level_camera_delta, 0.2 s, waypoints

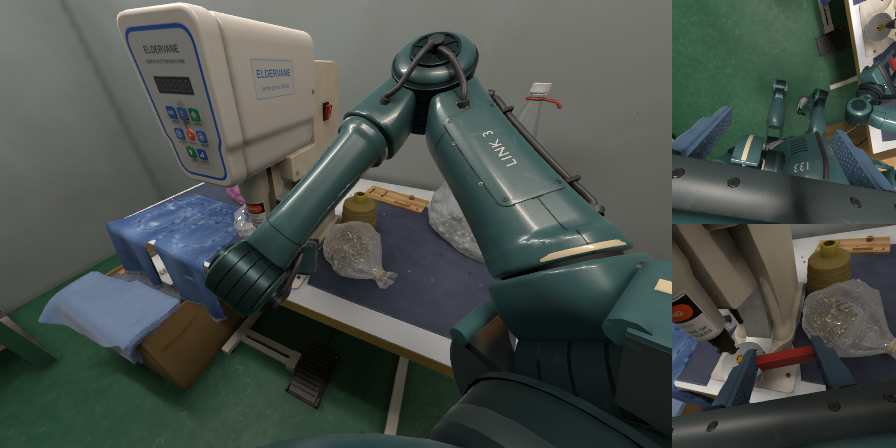R -78 285 340, 7 50 86, 100 1 -8, 59. L -284 -46 73, 0 100 0, 85 0 53, 110. Base. Head -32 35. Camera 1191, 0 57 82, 100 0 0

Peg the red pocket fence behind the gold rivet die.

R431539510499521500491 L500500500500500500500 B500500500 E501500
